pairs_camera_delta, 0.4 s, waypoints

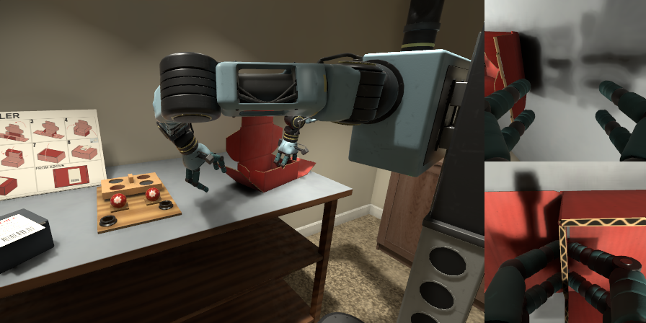R 182 33 1094, -12 91 40, -72 19 -66, 0, tips 19 -6 130, 19 8 126, -19 8 126, -19 -6 126. L -100 53 815, 38 68 62, -61 69 -38, 69, tips 19 42 127, 19 -44 129, -19 -42 128, -19 43 129. Base. Camera 385, 2 -95 -30

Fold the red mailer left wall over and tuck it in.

R: position x=+1 y=+6 z=+2 rotation rx=-0.3 ry=+0.1 rz=-0.2 thumb thumb_x=+0 thumb_y=+10 thumb_z=-5 index index_x=+0 index_y=-9 index_z=-4 middle middle_x=+0 middle_y=-11 middle_z=-5 ring ring_x=+0 ring_y=+11 ring_z=-5 | L: position x=+45 y=+7 z=+49 rotation rx=+6.1 ry=+1.5 rz=-5.9 grip=-2 thumb thumb_x=+0 thumb_y=+0 thumb_z=-2 index index_x=+0 index_y=+2 index_z=-4 middle middle_x=+0 middle_y=+1 middle_z=-2 ring ring_x=+0 ring_y=-1 ring_z=-2 | base forward=+0 left=+0 turn_left=+0.0
